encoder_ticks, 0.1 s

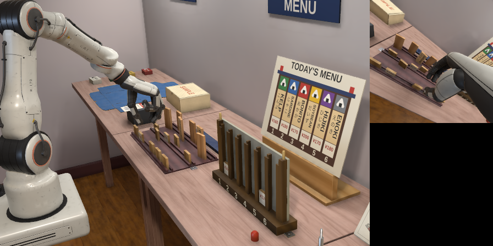R joints -44 8 116 -56 44 65, 515 332 153, 0 -1 -100, 100 -1 0, 28, tips 21 42 177, 34 91 178, 9 91 178, -14 57 94, -30 56 84. Torso joints 480. Base. Camera 64 -1206 732, 34 87 -36, 92 -39 -8
1544,2136,3367,1410,2544,2786,28,21,42,177,34,91,178,9,91,178,-14,57,94,-30,56,84,480,0,0,2048

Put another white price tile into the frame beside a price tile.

1498,2206,3310,1388,2558,2843,28,21,42,177,34,90,178,9,92,178,-14,57,94,-30,56,84,480,0,0,2048
